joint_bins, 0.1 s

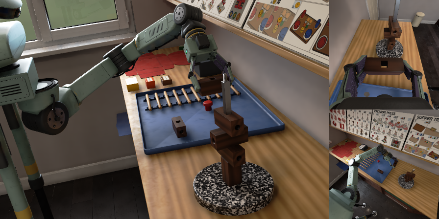R joints -40 101 65 92 51 74 -148, 718 -231 220, -2 -74 -67, -100 1 1, 83. Torso joints 588. Base. Camera 384 -1121 564, 19 90 -39, 96 -26 -13

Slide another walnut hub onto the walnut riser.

135 137 127 124 127 125 119 152 128 128 128 128
